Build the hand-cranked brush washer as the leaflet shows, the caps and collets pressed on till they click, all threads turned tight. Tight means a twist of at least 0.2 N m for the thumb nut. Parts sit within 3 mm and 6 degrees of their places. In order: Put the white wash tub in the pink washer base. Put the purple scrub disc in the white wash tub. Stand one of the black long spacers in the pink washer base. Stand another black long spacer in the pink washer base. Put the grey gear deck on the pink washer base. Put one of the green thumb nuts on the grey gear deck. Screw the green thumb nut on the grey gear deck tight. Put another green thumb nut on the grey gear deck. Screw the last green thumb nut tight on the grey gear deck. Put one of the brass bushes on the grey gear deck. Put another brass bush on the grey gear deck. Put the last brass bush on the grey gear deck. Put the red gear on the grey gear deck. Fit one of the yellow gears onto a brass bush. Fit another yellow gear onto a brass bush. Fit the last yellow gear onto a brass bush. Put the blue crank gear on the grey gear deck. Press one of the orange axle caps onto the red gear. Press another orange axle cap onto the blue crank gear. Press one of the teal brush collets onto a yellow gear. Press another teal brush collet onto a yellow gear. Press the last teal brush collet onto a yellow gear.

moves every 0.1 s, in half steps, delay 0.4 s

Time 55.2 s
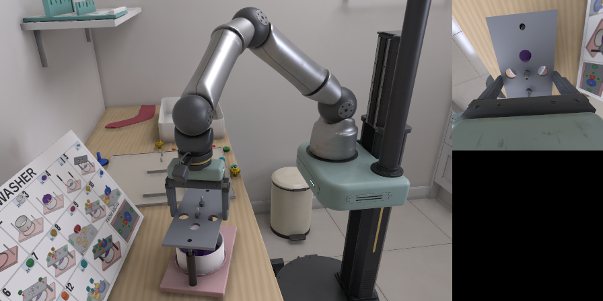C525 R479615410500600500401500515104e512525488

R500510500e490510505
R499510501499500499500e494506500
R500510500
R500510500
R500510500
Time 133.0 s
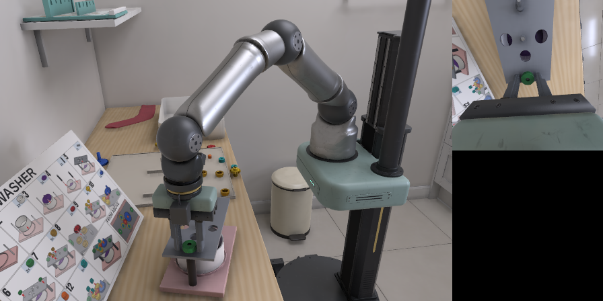C525 R475617387500600500599500484034e527531456

R500502503500384500500e474508519
R500502500500384500500
R500500500500384500500
R501498499500382500500
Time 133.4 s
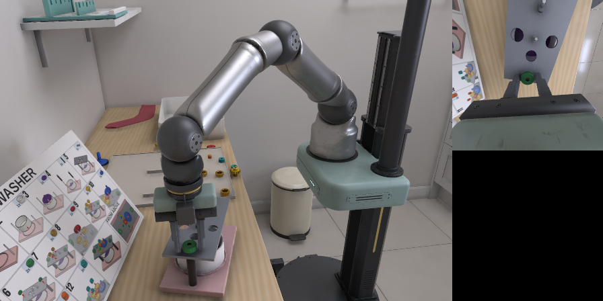C525 R475617387500600500598500522034e525531458

R500500500500384500500
R499502501500384500500e475512518
R500500500500384500500
R500500500500384500500
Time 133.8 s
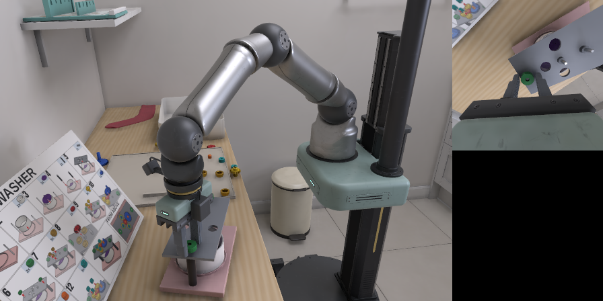C525 R476618387500600500544500590034e520533462

R501500499501384499500
R500500500501384499500
R499500501499384499500e476518516
R501502501499384499500
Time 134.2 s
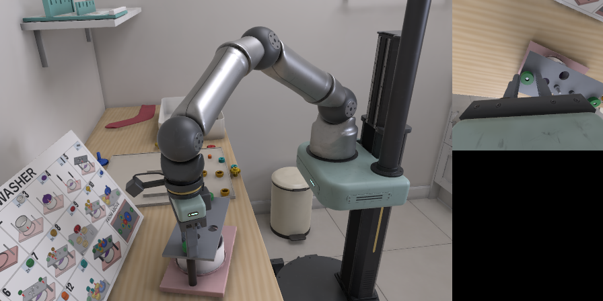C525 R475617387500600500457500590034e515535465

R500500500500384500500
R501500499499384501500
R500500500499384501500e481518512
R499500501500384500500
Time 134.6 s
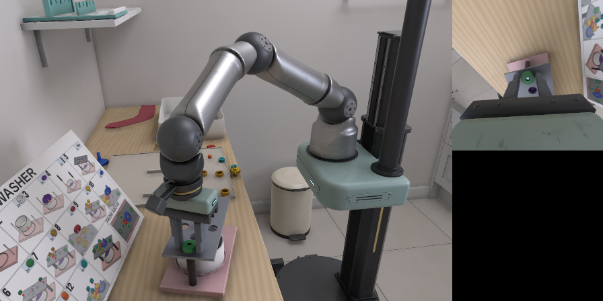C525 R476617387500600500403500523034e511539468

R500500500500384500500
R500500500500384500500
R500502500500384500500e483524506
R501500499500384500500
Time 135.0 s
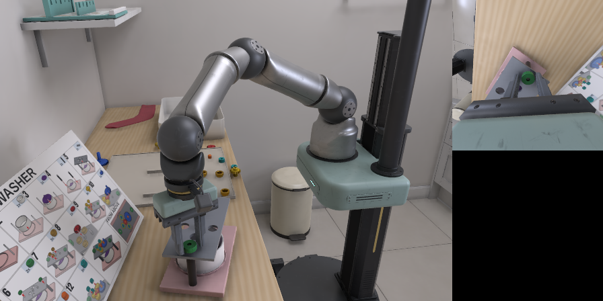C525 R475617387500600500421500438034e507542471

R500500500500384500500
R500500500499382499500
R500502500499392499482e486522506
R500500500500434500500
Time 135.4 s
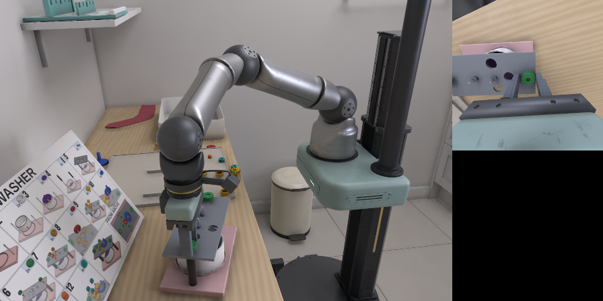C525 R476618387500600500499500400034e504547472

R500500500500478500500
hold
hold
hold
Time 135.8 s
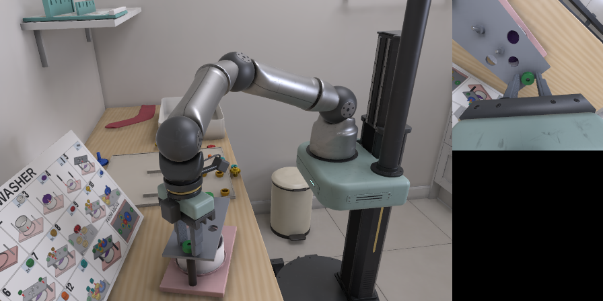C525 R476617387500600500576500435034e501551474

R500500500500550500500
R500500500500600500500
R500500500500614500500e510482495
R500500500501616501500
R500500500501618501500
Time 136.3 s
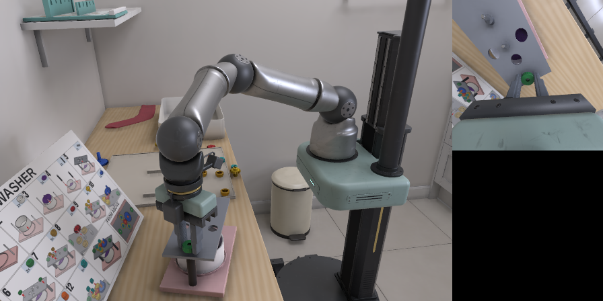C525 R475618387500600500582500443026e501551474

R499500501501618501500e512484493
R499500501501616499500
R499500501501616499500
R499500501503616500500
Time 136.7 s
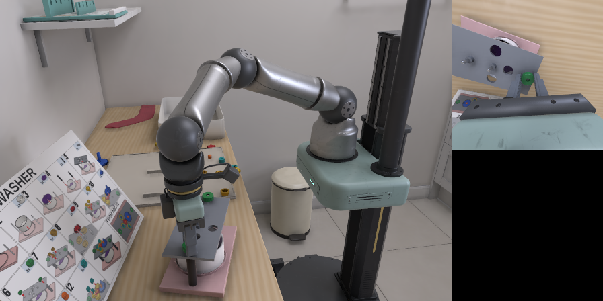C525 R476618387500600500515500401026e503547473

R500500503503616500500e515484490
R500500503503616500500
R500500503501616499500
R500500503501616499500
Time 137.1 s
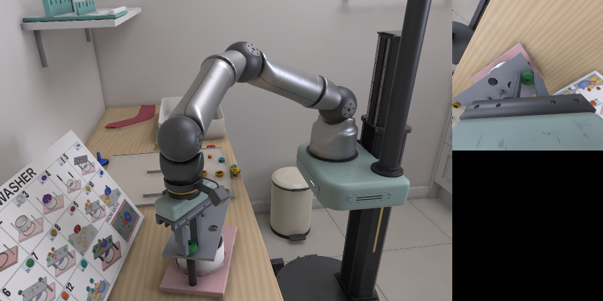C525 R476618387500600499431500427026e506543471

R500500503501616499500
R502500504501618499500e515488490
R502500504501616499500
R503498503501616499500
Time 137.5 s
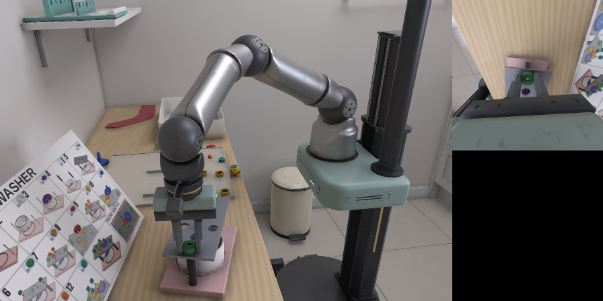C525 R475618387500600499400500508026e510539469

R503498503501616499500
R503498503501616499500
R501498501501616499500e517492488
R501498501501616499500
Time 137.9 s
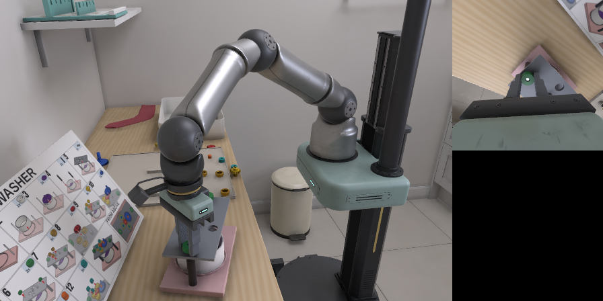C525 R475618387499600500444500583026e514536466

R501498501501616499500
R501498501501616499500
R503498500501616499500
R501498499501616499500
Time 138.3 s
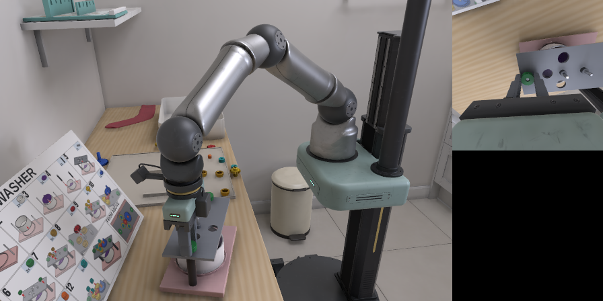C525 R475618387500600500530500595026e519533462

R500498500501608499500e516498485
R500498500500568500500
R500498500500522500500
hold
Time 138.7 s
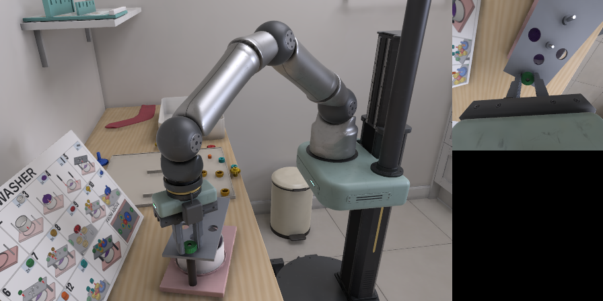C525 R475618387500600500593500536026e524531459

hold
hold
hold
R500496500
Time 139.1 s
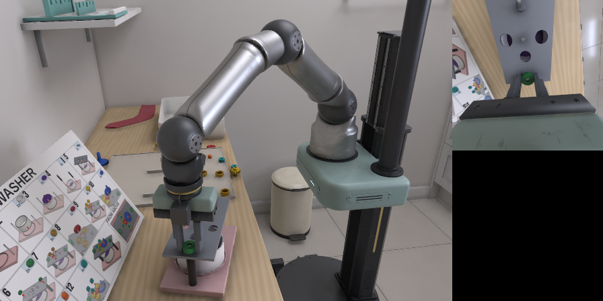C525 R475618387500600500599500484026e526531456

hold
hold
R499496499500500500510
R499496499500500500508
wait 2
R501502501500474500500
R501502501500426500500
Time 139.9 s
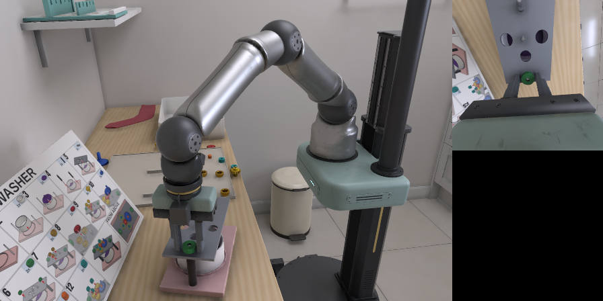C525 R475617387500600500599500484035e526531456

R500500500500394500500
R500500500500386500500
R500500500500384500500e474508519
R500500500500384500500
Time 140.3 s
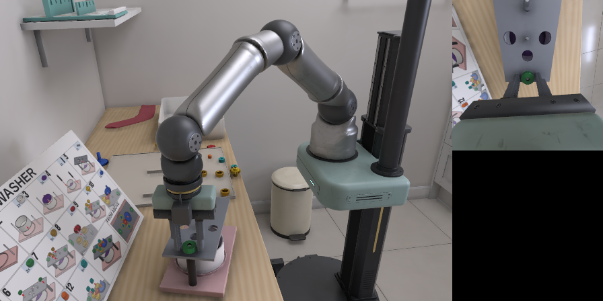C525 R475617387500600500600500501034e526531457

R499500501500384500500
R501500499500384500500
R500500500499384499500
R500500500499382499500e475516518
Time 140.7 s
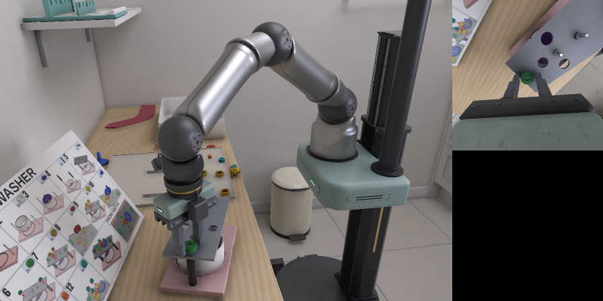C525 R475617387500600500563500578034e521532460

R500500500500384500500
R500500500500384500500
R500500500500384500500
R499500501500384500500
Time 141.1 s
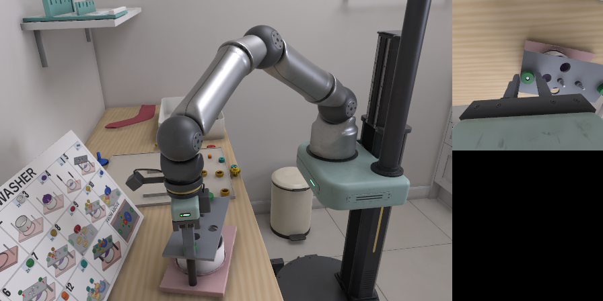C525 R475617387500600500478500598034e517534464

R500502500500384500500e478518515
R500502500500384500500
R500500500500384500500
R501500499500384500500
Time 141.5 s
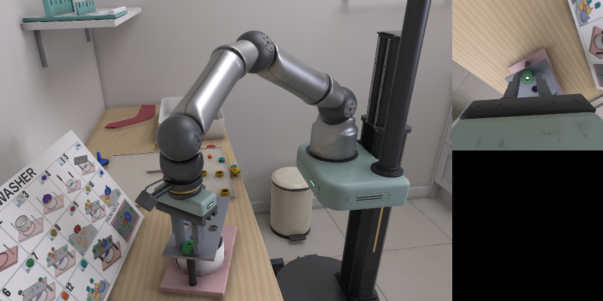C525 R475617387500600500410500544034e513537467

R500500500499384499500e481522512
R500500500500384500500
R500500500500384500500
R501500501500384500500
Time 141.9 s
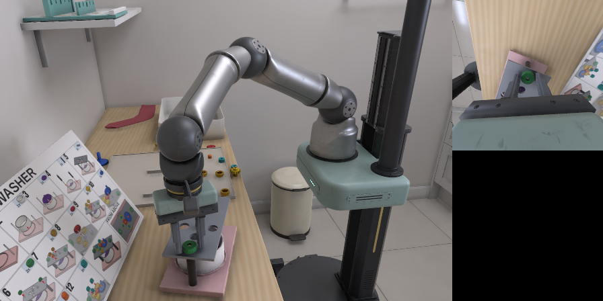C525 R475617387500600500410500457034e508541469

R499500501499384499500e482522510
R501500499499384499500
R499502499500382500500
R500500500499382501500
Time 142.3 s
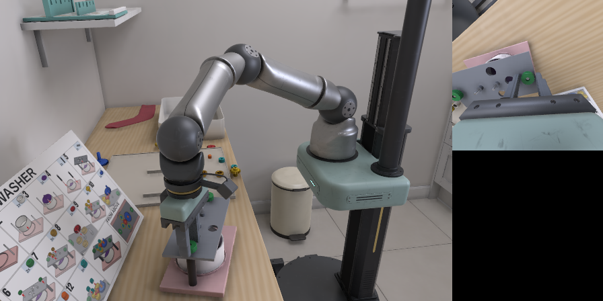C525 R475617387500600501477501403034e505545471

R500500500499410501482e490516507
R500500500500460500500
hold
R500500500500500500500
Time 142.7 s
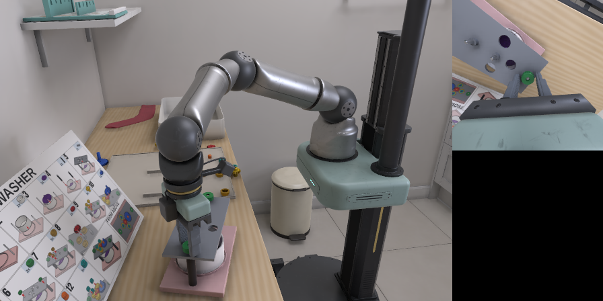C525 R475617387500600500562500422034e502549473

hold
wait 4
R500502500
hold
hold
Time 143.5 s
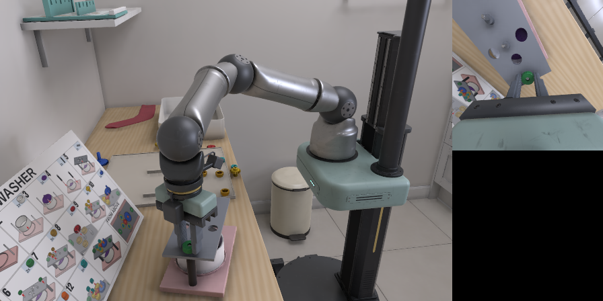C525 R475617387500600500582500443026e501552474

R500502500500550500500
R500502500500600500500
R500502500500614500500e508484497
R500502500500616500500
R500502500500616500500
R500502500500616500500
R499502501500616500500e511484494
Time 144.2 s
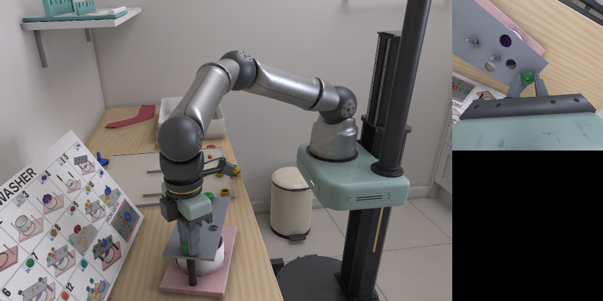C525 R475617387500600500546500411026e502549473

R499502501500616500500
R499502501500616500500
R500500503501618499500
R500500503503618500500e515486490
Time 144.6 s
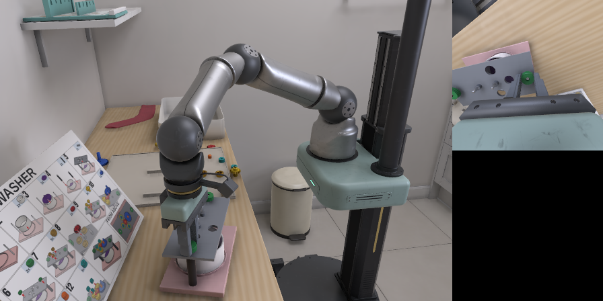C525 R475617387500600500459500409026e505545472

R500500503503616500500
R500500503501616499500
R500500503501616499500
R500500503501616499500
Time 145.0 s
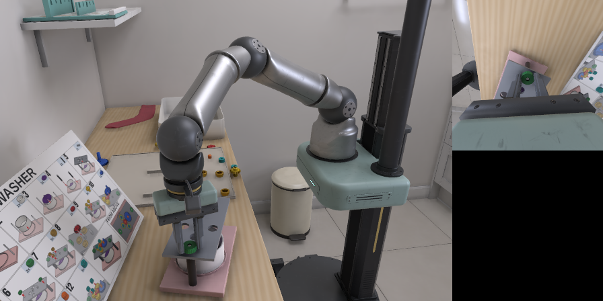C525 R475617387500600499403500475026e508541470

R501500501501616499500e517488488
R501500501501616499500
R501500501501616499500
R501500501501616499500
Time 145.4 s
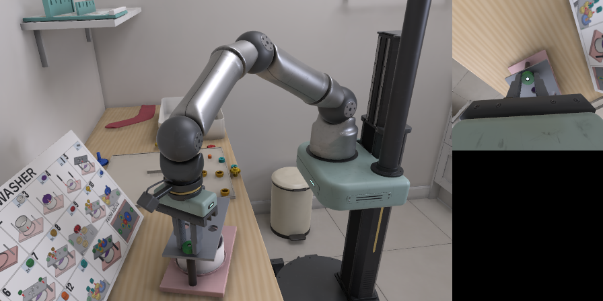C525 R475617387500600500420500560026e512537467

R501500501501616499500e518490487
R501500501503616500500
R501500501503616500500
R501500501501618499500
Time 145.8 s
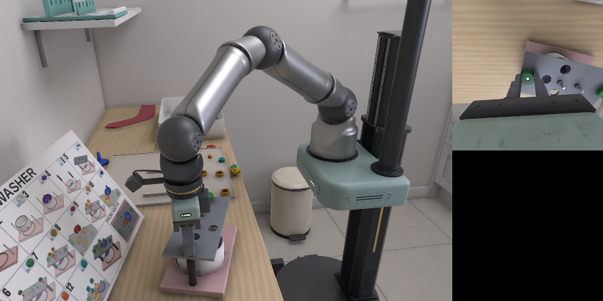C525 R475618387500600500497500600026e517534464

R500500500501612499500
R500500500501586501500e512498490
R500500500499458501500
hold
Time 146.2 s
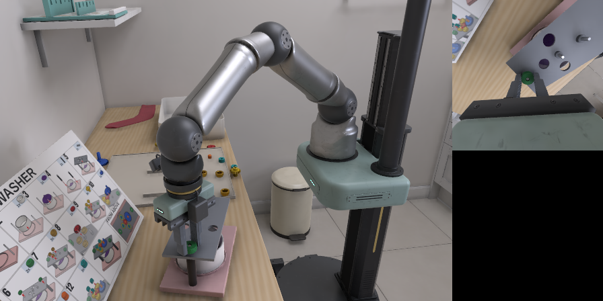C525 R475618387500600500576500565026e521532461

hold
hold
hold
R501500499500530500500
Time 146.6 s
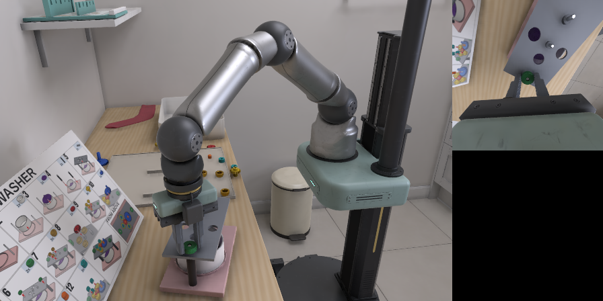C525 R475618387500600499585500553027e523531460

R501500499501558499500
R500500500501566499500
R499500501500560500500
R500500500500548500500
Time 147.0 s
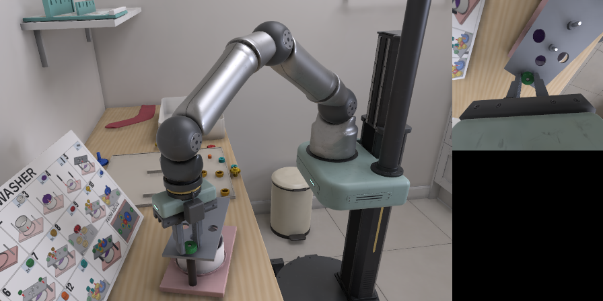C525 R475618387500600499585500552026e522531460

R500500500500534500500
R500500500500520500500
hold
hold
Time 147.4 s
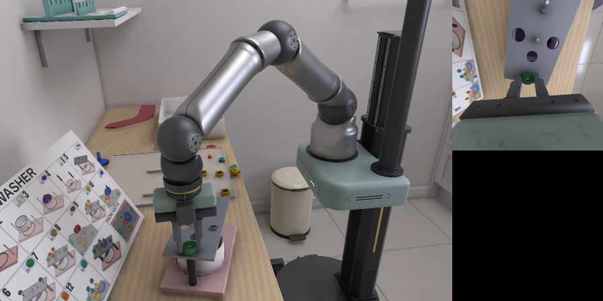C525 R475618387501600500600500510026e525531458

R500500500500502500510
hold
hold
hold
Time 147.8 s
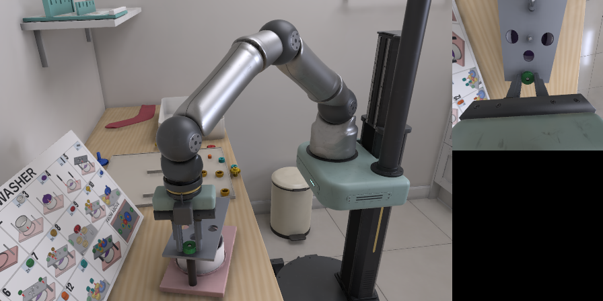C525 R475618387500600499600500499026e526531457

hold
hold
R500474500
R500446503500498500508
R500426511500492500500
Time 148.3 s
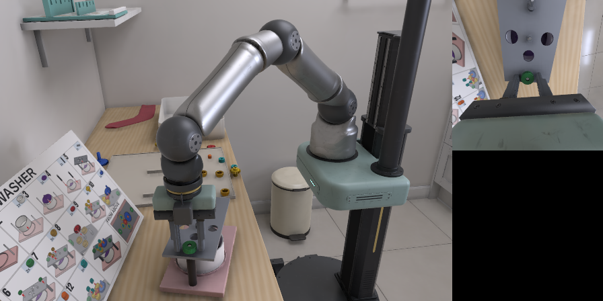C525 R475618387500600499600500498036e526531457

R499424524500488500500
R499448557500486500500
R500484588500484500500
R498508602500484500500
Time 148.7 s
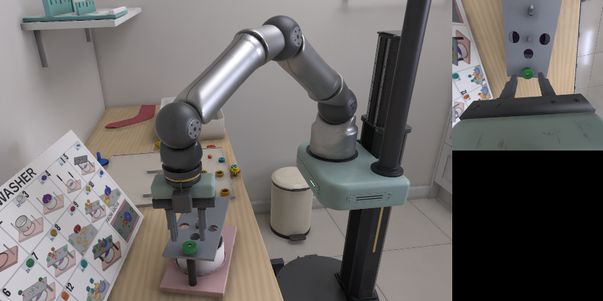C525 R476610388500600499600500500044e527529458

R498518602500486500500
R499524600501486499500
R499526600501486499500
R498526602501486501500
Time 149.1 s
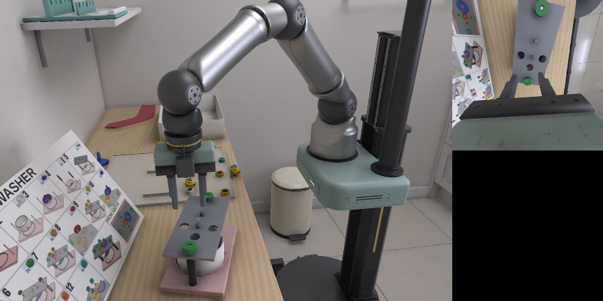C525 R475601402500600499599500511044e530518468

R498524602501486501500e507474554
R499526600500486500500
R498526599500486500500
R498524599501484499500
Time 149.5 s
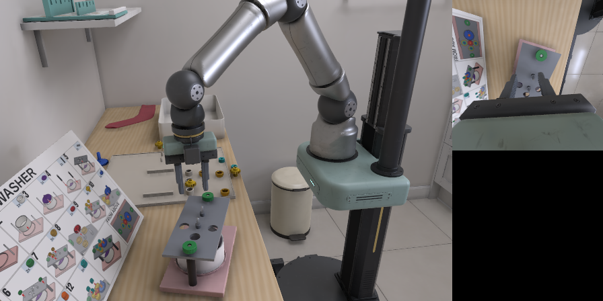C525 R475607425500600499598500522044e533509481

R498526602501484499500
R498526602500486500500
R499524600500486500500
R498524599500486500500
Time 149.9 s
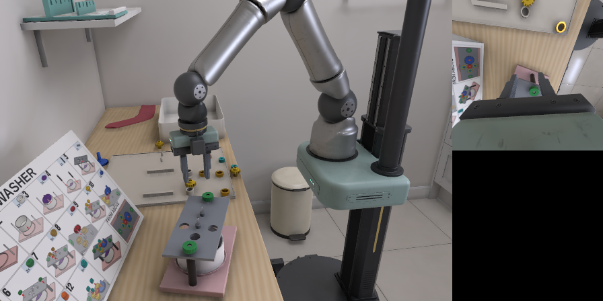C525 R475612448500600500594500533044e535504492

R498526599501486501500
R499526600501486501500
R499526600500486500500
R499530598501486499500e489506544
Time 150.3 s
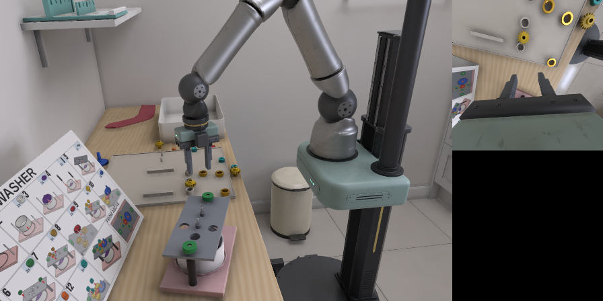C525 R475618471500600499590500544044e537502501

R499534589501486499500
R498540564500490500500
R498544537501494501500
R499542516
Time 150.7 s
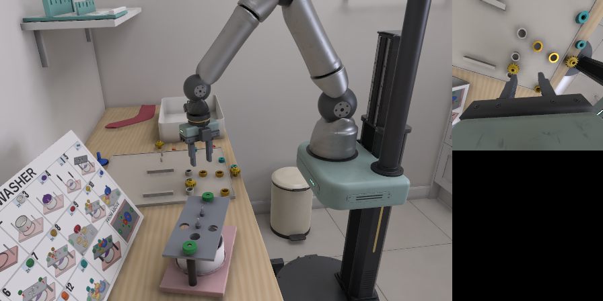C525 R475624493500600500584501554044e537501510

R502530504
R500516500500500500500
hold
hold
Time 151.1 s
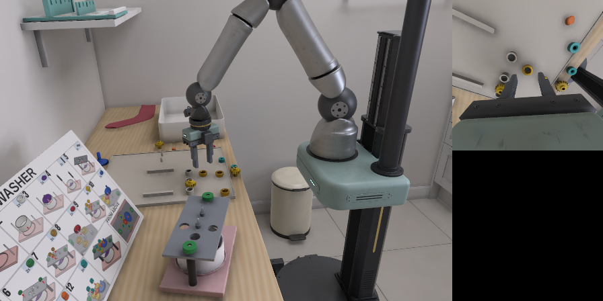C525 R474633505500600500581500559044e532504517

hold
R500510500
R499520499
R497522500
R499516501
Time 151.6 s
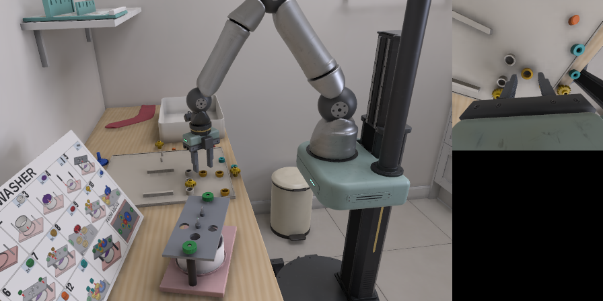C525 R475636505500600500581500559044e529506517

R500510500
hold
R500500500
R500500500500500500460
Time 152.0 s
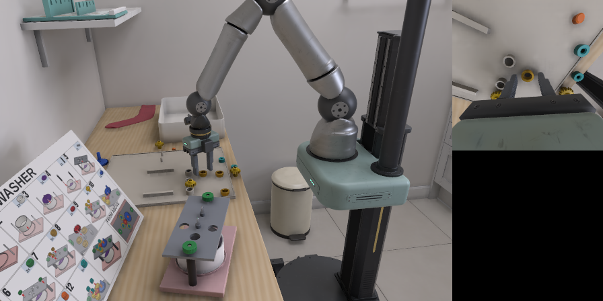C525 R474640505500600500580500559044e526508517

R500500500500500500460
R500500500500500500462
hold
hold
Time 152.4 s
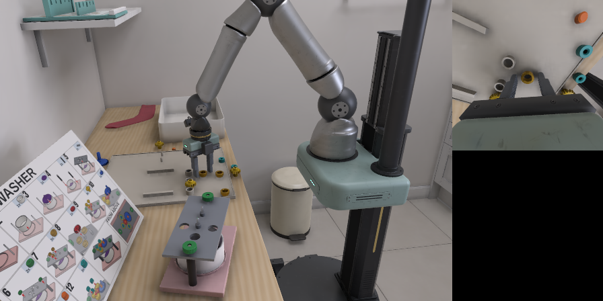C525 R474641505500600500581500559044e526508516

hold
R500472500
R500446494
R501438473500492500500
R498440446500482500500
R499450422501480499500
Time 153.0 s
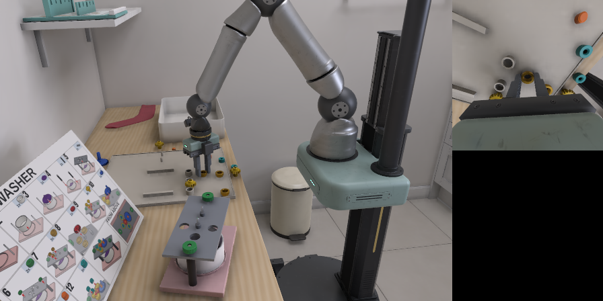C525 R474641505500600500581500559027e526508516

R498462405501480499500
R497470398500480500500
R497472398499478501500
R498472400499478499500e491506475
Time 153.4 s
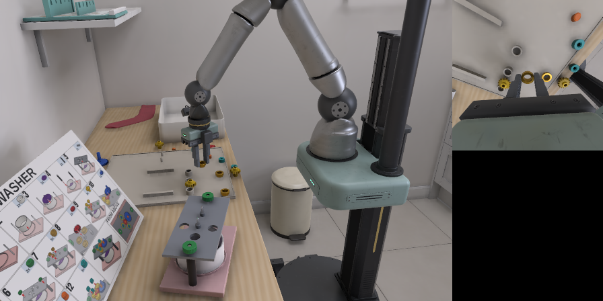C525 R474628499499600500576500564027e534503514

R497472398499480499500e488510475
R497474401500480500500e486512471
R497474398500480500500
R497472398500478500500
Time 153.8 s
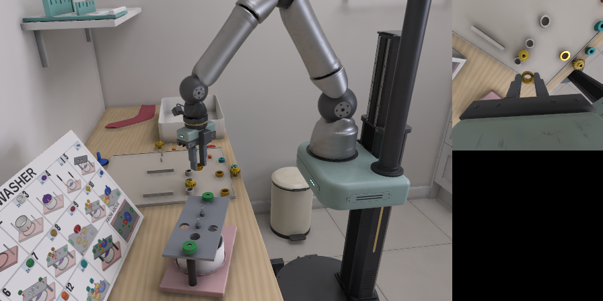C525 R473621477499600501565500576027e535502507

R497472398500478500500
R498472400499480501500
R498472400497480500500
R498474400500480500500
